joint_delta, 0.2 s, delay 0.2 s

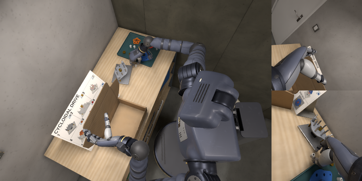R joints -31 51 33 97 80 -56 -38, 382 -534 40, 5 2 -100, 96 28 5, 11, tips 15 29 125, 15 65 125, 7 44 75, -10 40 66, -21 39 60. L joints 46 11 -35 140 8 -96 132, 491 7 448, 54 -84 -5, -80 -53 27, 96, tips 15 12 123, 21 -106 124, 4 -106 125, -13 -107 122, -28 -104 102. Torso joints 744. Base. Camera 232 179 1198, 11 -39 -91, -99 -3 -11

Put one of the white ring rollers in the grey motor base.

R514488474480495518480501t500500500i500501500m500500499r500500500l500500500 B500500500
